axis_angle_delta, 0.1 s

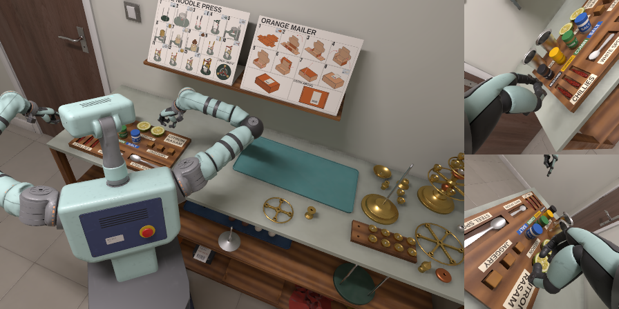R 499 -224 168, 0 0 -100, 65 76 0, 5, tips 15 27 91, 15 52 92, 5 36 62. L 634 248 153, 0 0 -100, -65 76 0, 0, tips 27 -65 79, 24 -92 102, 5 -34 54. Base. Camera -557 -63 1056, 65 -30 -70, -34 -94 9

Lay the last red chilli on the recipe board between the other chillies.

done
